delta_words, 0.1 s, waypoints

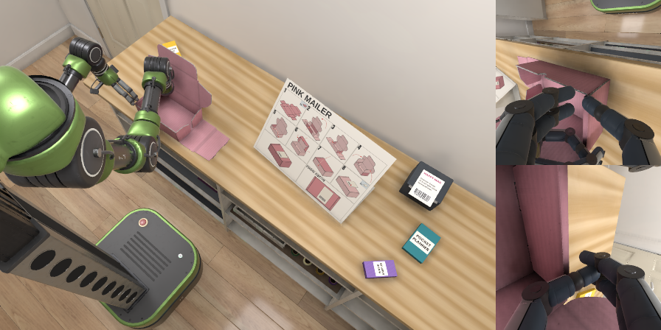R -376 1044 910, -54 64 55, -58 -75 30, 0, tips 0 14 133, 12 10 148, -12 10 148. L -434 1021 819, 56 78 -27, -57 60 56, 8, tips 0 13 145, 12 -12 146, -12 -11 147. Base. Camera 1117, 0 88 47, 100 0 0

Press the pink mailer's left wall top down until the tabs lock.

R right 1 down 19 near 5 tipnear 1 tipleft 1t500480510i500495499m500495498 L right 41 down 4 away 24 tipleft 1 close 8t500492499i500508499m500507499 B500500500
